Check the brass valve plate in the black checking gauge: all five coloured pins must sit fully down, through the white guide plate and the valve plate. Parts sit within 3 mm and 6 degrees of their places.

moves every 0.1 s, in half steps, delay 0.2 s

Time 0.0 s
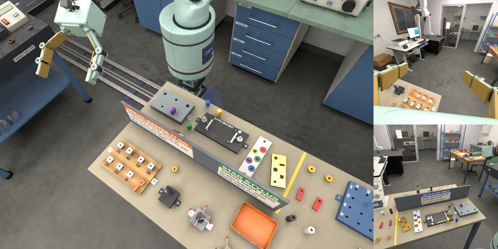C559 R401622366478538410404510527176e451480470

hold
B498500503
B493500511
B485500522
B476501533
B468501544
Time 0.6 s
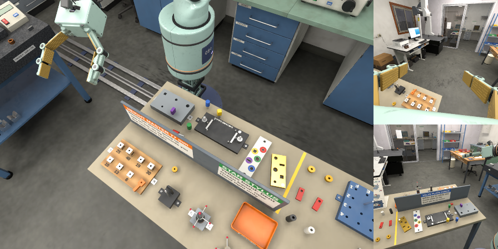C559 R402622365480538410404510526176e451480470

B461502554
B455505562
B449507570
B445510576
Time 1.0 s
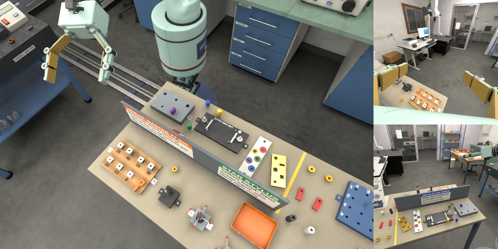C559 R412622362491538408401510513176e446480473

B442514580
B440518582
B440522583
B442525583
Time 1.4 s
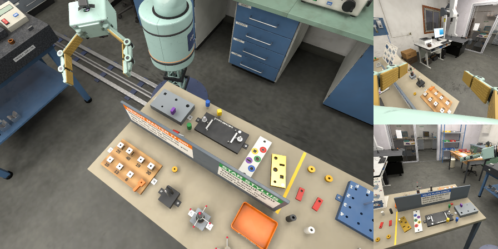C559 R429622366511538408401509492176e439480479

B445528581
B450530578
B456530573
B461529567
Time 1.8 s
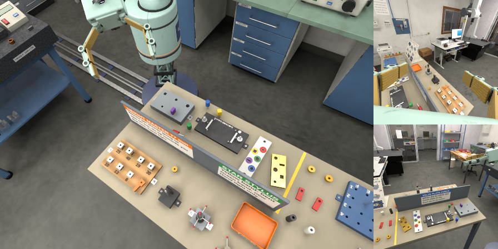C559 R448622378533538414406510469176e431479491

B468527558
B474524549
B480519539
B486514528
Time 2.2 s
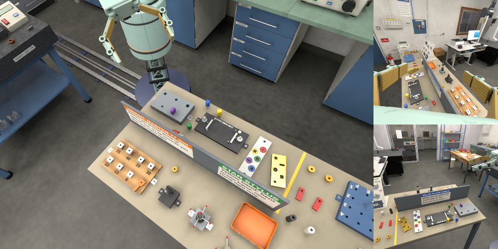C559 R465622396549538422414510450176e425479504

B493509517
hold
hold
hold
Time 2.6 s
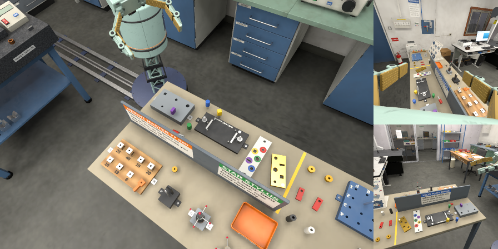C559 R470622402554538425417510445176e423480508

hold
hold
hold
R510508494500496504500
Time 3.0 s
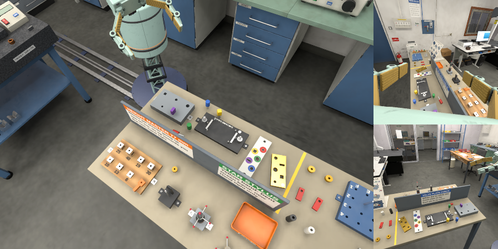C559 R470622402554538425417510445176e423480507

R521516487498490510500
R535526475495484516500
R543532472495480520460
R551536466495476522460
R556540464495474524460
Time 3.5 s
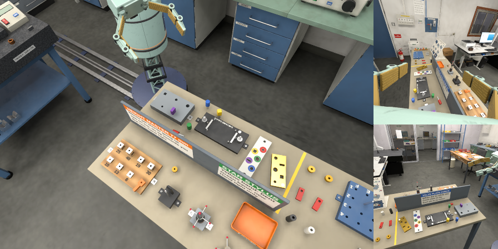C559 R475626398557541429421502438176e426482501

R558542462495472526460
R560542462495472528460
R560542462493472528460
R558542462493474526460
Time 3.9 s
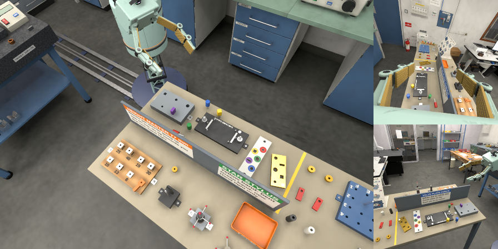C559 R485633392561547437433488426134e429486494

R558544462495474526500
R558542464495474528500
R558542462493474528500
R558542462493474526500
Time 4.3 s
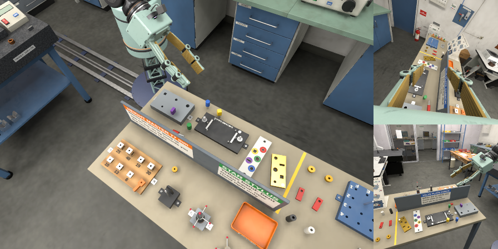C559 R498642384563557447453474416080e435491485

R560542460493474526500
R560542462493474526500
R558540462493474526500
R558542462493474526500
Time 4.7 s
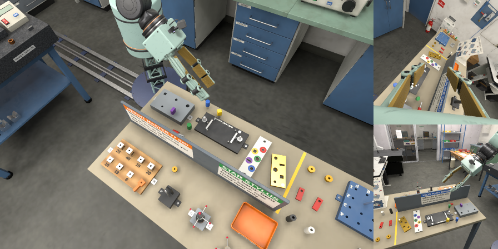C559 R510651376561567457477463410080e443497477

R558542462493474526500
R560542462491474526500
R558540462491474526500
R556538464493476524500
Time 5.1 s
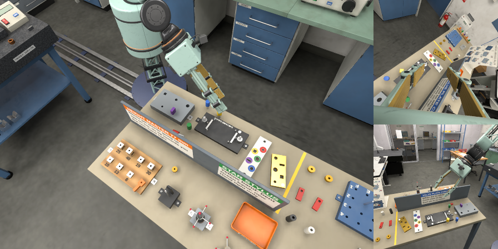C559 R522660368555576466502458410080e453505469

R553536466493476524500
R553538466491476524500
R558538464491476524500
R558540462491476524500
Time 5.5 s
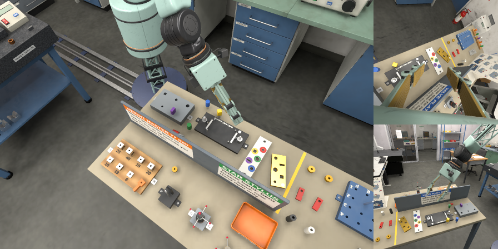C559 R533669361546584472527457414080e463514462

R558542462491476526500
R558542462491474526500
R560542460491474526500
R560544460491474526500
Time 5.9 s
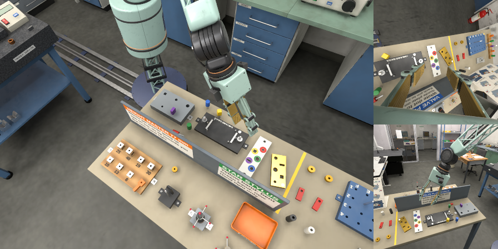C559 R546678352534591476553461425080e479529454

R560544462489474526500
R560544462489474524500
R558544462491474524500
R558544462491472526500
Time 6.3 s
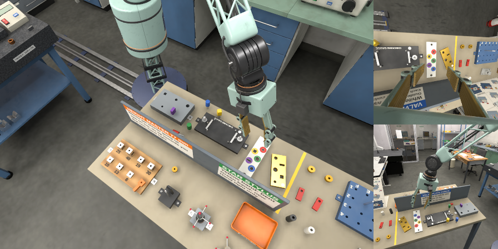C559 R557686345522595478571469437080e489541450

R558548462489472526500
R560552462489474524500
R558556462489474524500
R556558462489474524500
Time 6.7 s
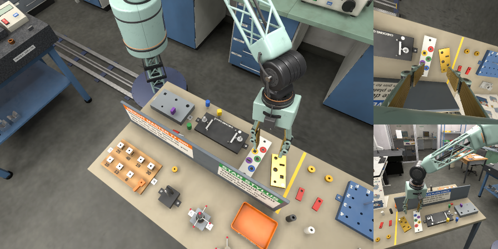C559 R569694337509597477587481455080e503561445

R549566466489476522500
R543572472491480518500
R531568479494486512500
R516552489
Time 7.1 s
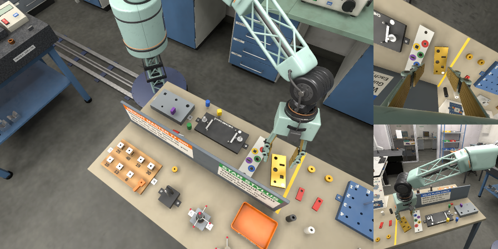C559 R580706329497596473596495472080e516588442

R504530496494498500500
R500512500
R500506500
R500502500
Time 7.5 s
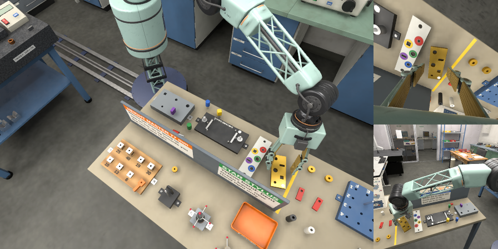C559 R584717327493595470598501478080e520603442

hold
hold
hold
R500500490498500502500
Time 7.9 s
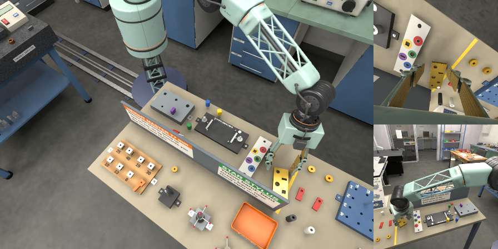C559 R584717327493595470598500478080e520603442

R499498480494500502500
R499500470490500502500
R498498462486502503500
R498500456484502503500
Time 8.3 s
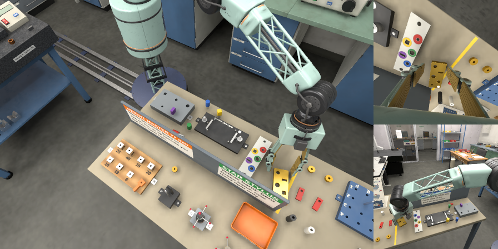C559 R584717325493594468598500478080e521604441

R500502454484502503500
R498504462486500503500
R499508470488500503500
R501512482
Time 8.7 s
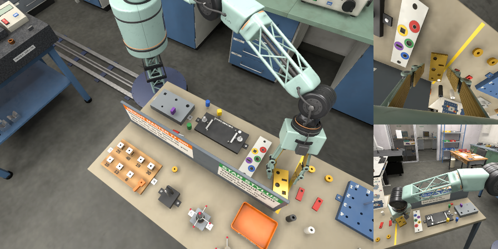C559 R583717317490591460597500477080e521611441

R500516490494500500500
R500520494
R500518498498500500466
R502516500
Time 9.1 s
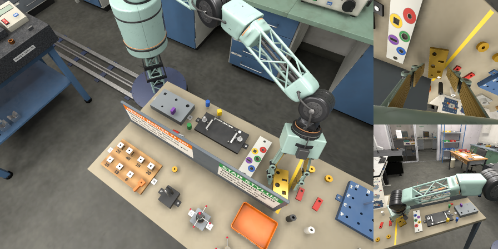C559 R583720312489589456597500477080e522617441

hold
R500500500
hold
hold
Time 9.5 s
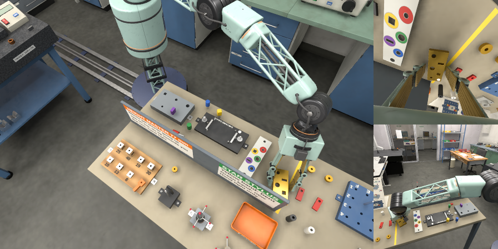C559 R583722312489588455597500477066e522619441

hold
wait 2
R498488500
R496472502500498500500
R490454510498494500500
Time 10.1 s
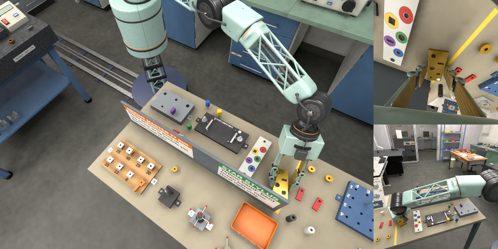C559 R584722312489588455597500477057e522618441

R483442521500488500500
R475438533502484500500
R466444539504482500500
R460448542504480500500
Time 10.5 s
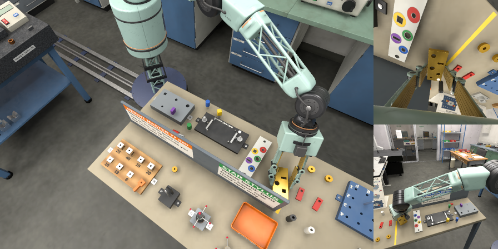C559 R582716314491588453598500481057e521603442

R456452546504476502500
R450452554504472502500
R443450562504468502500
R437452565504466504500
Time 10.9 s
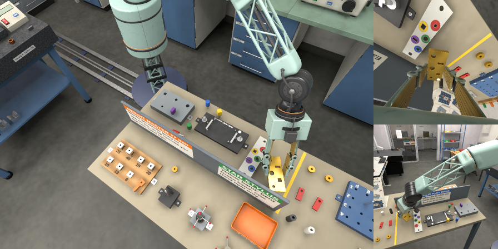C559 R574707322500587451600499498057e513574446

R435456565506464504500
R437458563506466504500
R439460560504468504500
R448466552504472504500
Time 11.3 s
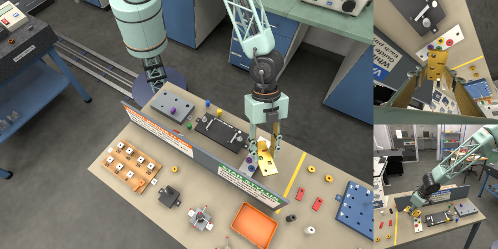C559 R562698336512587452597499523057e501549451

R458474542504476504500
R467478535504480504500
R471478533502480502500
R469480533502482500500
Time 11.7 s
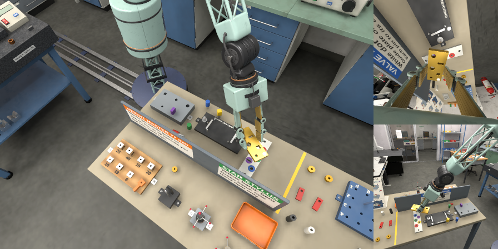C559 R551692347521588457590500543057e490535456

R471486531502482500500
R473488529502482500500
R475488527502482500500
R473488529502482500500
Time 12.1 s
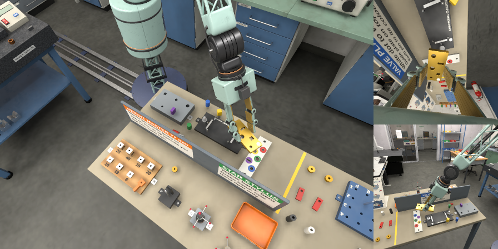C559 R545689354526588460583500555057e483528458

R473494531502482500500
R471498531500484500500
R469500533500484500500
R471502533500482500500
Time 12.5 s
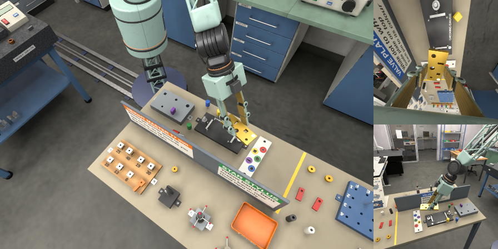C559 R539687360531588464576500565057e478523459

R471516533502480502500
R469530533502480502500
R469536533500482500500
R473552531500484500500
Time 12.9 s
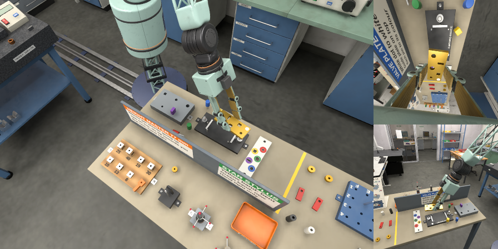C559 R533689366535588468567501574057e473521459

R477574525500488500500
R485582517502492500500
R494564508502496500500
R498540504
